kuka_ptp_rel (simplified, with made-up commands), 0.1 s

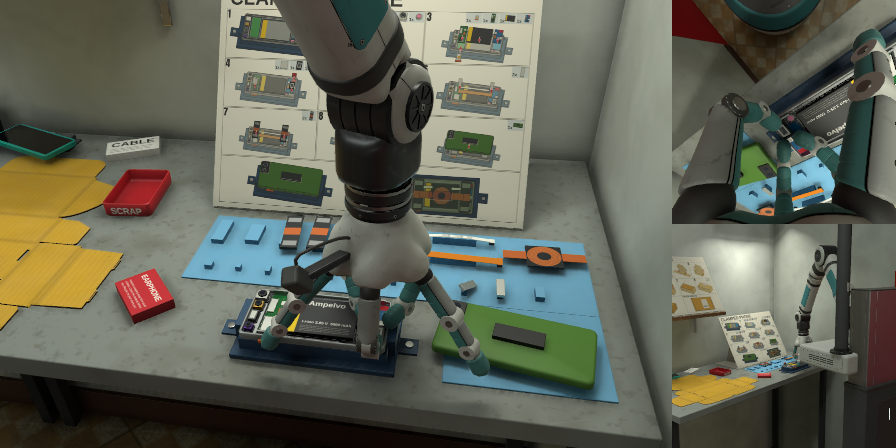R joints 13 34 115 -3 35 -24, 506 -111 30, -7 -1 -100, 97 23 -7, 23, tips 0 -19 132, 103 -34 137, 12 16 132, -12 16 132, -103 -34 138. Torso joints 689. Base. Camera 81 -281 485, 74 37 -57, 42 -91 -4

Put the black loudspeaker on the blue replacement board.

GRIP(26.7)
